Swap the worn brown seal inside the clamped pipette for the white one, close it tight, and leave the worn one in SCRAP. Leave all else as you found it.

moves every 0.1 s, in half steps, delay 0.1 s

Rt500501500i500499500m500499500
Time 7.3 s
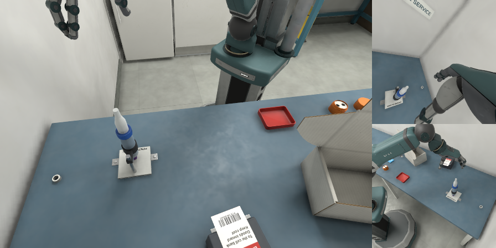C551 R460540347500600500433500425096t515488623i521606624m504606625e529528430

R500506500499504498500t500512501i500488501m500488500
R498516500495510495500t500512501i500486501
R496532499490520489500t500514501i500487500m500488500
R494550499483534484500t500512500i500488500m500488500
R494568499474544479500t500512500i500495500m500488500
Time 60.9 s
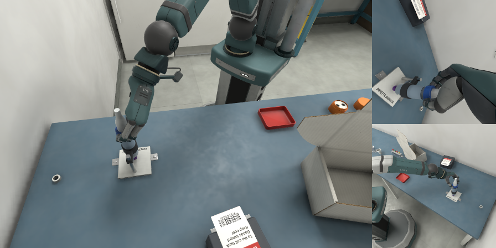C551 R462601330439579496508502400032t516523624i521569625m504571625e535527428

R500508502498488518500t500497500i501503500m500503500
R498504500501496506500t500496500i500505500m500505500
Rt500495500i499507501m500505500
Ri499505501
R500498502t500499500
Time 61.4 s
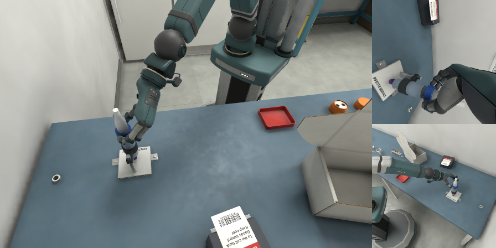C551 R461602329428569489518503402043t516517624i522575625m504576625e537526430

R500488500498500501500
R500478500496502501500
R500472500496502499500
R500472502
R500482502498500500500
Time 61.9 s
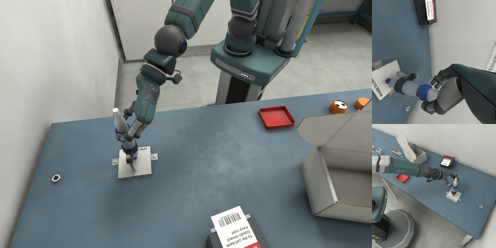C551 R461598329428568488517501402046t516516624i521577625m504577625e537525431

R500492500
hold
R500500500500500500500t500505500i500495500m500495500
hold
Rt499505500i500495500m500495500
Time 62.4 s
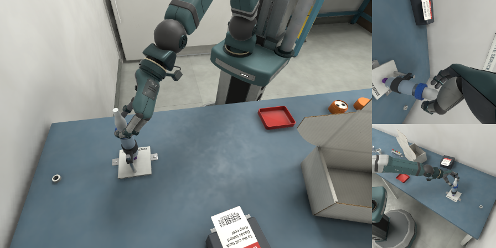C551 R461595329428568487517500401044t516517624i521576625m504576625e538524432

Rt499504500i500495500m500495500
Rt500504500i500495500m500495500
Rt500504500i500495500m500495500
Rt500504500i500495500m500495500
Rt500504500i500495500m500495500
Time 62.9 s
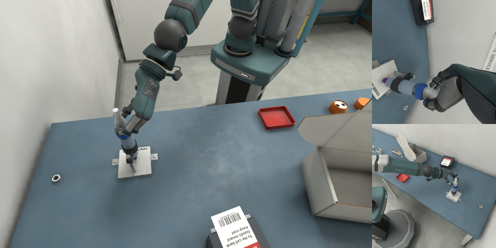C551 R461595330428568487517500401030t515524624i521568625m504568625e538524432

Rt500504500i500495500m500495500
Rt500501500i500499500m501500500
Rt500505499i500497499m500500499
Rt501509498i500495498m500498499
Rt501511497i500493498m500496499
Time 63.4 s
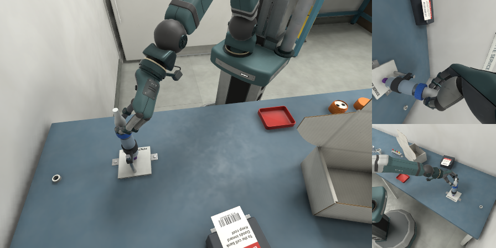C551 R461595330428568487517500401023t515526625i521564626m504565625e538524432

hold
Rt501511497i499493498
Rm500496499
Rt501510498
hold
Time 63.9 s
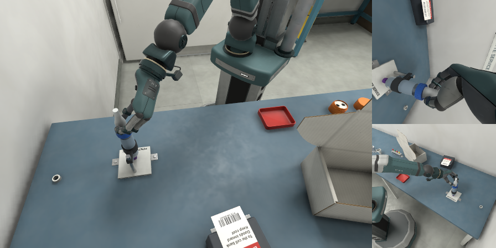C551 R461595330428568487517500401021t515528624i521563625m504564625e538524432

R500488500
R500472500500502498500
R498450500501502494500
R500436500502504492500
R511440505499502494500
